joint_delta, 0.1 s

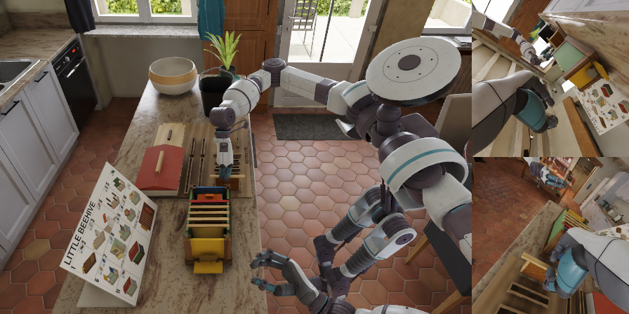R joints 102 59 -88 112 106 -56 -33, 607 -152 1064, 0 0 -100, 17 99 0, 6, tips 24 39 134, 26 77 136, 9 55 93. L joints 69 94 -85 126 -122 -42 96, 575 343 1152, 96 -13 24, 15 99 -7, 26, tips 21 -35 153, 29 -81 154, 6 -81 155. Torso joints 519. Base. Camera 712 767 1986, -12 -74 -66, -99 14 2

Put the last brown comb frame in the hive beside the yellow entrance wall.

R493500498500494506498494t500504500i501495500m500500500 L500500500500500500500501t500501501i500501500m500500500 B500500500
